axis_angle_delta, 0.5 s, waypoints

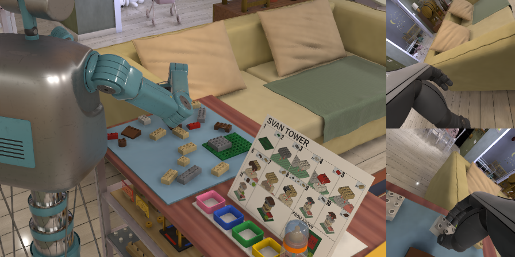R 600 -235 862, 0 -1 -100, 86 51 0, 26, tips 15 25 124, 21 66 125, 4 66 125. L 625 161 947, 0 0 -100, -100 0 0, 73, tips 15 -3 124, 21 -91 125, 4 -91 125. Base. Camera -1199 -839 1852, 83 23 -50, 27 -96 1

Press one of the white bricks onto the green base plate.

right position: -7.0 -19.2 0.0; rotation: -0.02 0.00 1.00 13.3; gripper: 1.1; thumb: 0.2 2.1 -0.5; index: 0.0 -1.2 -0.4; middle: 0.0 -0.7 -0.3
left position: 0.0 0.0 0.0; gripper: 7.3; thumb: 0.0 0.0 0.0; index: 0.0 0.0 0.0; middle: 0.0 0.0 0.0
